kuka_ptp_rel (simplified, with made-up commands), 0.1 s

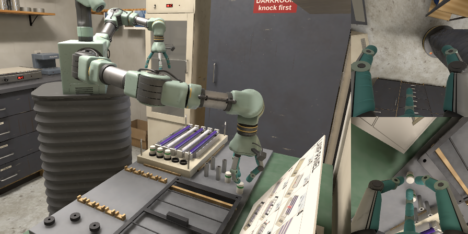R joints 83 58 -92 52 -118 98 -11, 532 -570 920, 0 0 -100, -90 43 0, 27, tips 0 -21 146, 19 11 146, -19 11 146. L joints -21 126 25 113 -87 93 -84, 393 376 1141, 0 0 -100, 0 -100 0, 142, tips 0 82 147, 71 -41 147, -71 -41 147. Torso joints 400. Base. Camera 173 -1279 1359, 19 93 -30, 98 -19 2

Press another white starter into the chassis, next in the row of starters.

; hold
